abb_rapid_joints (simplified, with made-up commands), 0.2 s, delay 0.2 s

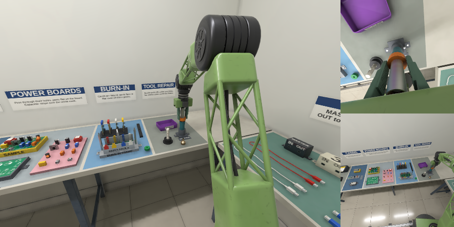R joints 3 24 91 0 65 -12, 817 -40 885, 0 0 -100, 16 -99 0, 43. Torso joints 288. Base. Head -10 22. Camera 32 179 1248, 91 -16 -37, -17 -99 0
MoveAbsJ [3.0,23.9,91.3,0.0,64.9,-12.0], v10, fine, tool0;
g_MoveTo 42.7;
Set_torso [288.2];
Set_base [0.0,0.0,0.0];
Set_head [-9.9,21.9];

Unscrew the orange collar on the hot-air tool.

MoveAbsJ [2.9,23.8,91.0,-0.1,65.3,-34.1], v10, fine, tool0;
g_MoveTo 33.6;
Set_head [-10.0,21.9];
